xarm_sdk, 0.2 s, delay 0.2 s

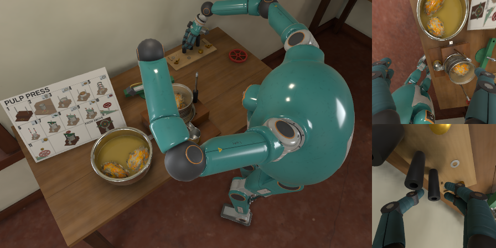R 622 -424 75, 42 24 -87, -50 87 0, 40, tips 0 -29 145, 12 29 146, -12 28 146. L 440 247 377, 0 0 -100, 71 -70 0, 126, tips 0 88 137, 12 -87 139, -12 -87 139. Base. Camera 142 725 1104, 21 -52 -83, -92 -40 2
right.set_servo_cartesian([622.4, -424.4, 75.4, 179.7, 29.0, -150.3])
right.set_gripper_position(268)
right.move_thumb(0.0, -28.5, 144.8)
right.move_index(11.5, 28.5, 146.1)
right.move_middle(-11.5, 28.1, 146.3)
left.set_servo_cartesian([440.1, 247.4, 377.1, 180.0, -0.3, 45.4])
left.set_gripper_position(850)
left.move_thumb(0.0, 88.0, 137.2)
left.move_index(11.5, -86.8, 139.1)
left.move_middle(-11.5, -86.7, 138.6)
base.move(0.0, 0.0, 0.0)

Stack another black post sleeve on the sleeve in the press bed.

right.set_servo_cartesian([622.9, -425.3, 72.1, 179.7, 28.9, -150.3])
right.set_gripper_position(279)
right.move_thumb(0.0, -30.2, 145.0)
right.move_index(11.5, 28.8, 146.3)
right.move_middle(-11.5, 28.3, 146.5)
left.set_servo_cartesian([440.1, 247.4, 376.8, 180.0, -0.3, 45.4])
left.move_thumb(0.0, 87.4, 137.9)
left.move_index(11.5, -86.3, 139.4)
left.move_middle(-11.5, -86.1, 138.3)
base.move(0.0, 0.3, 0.0)
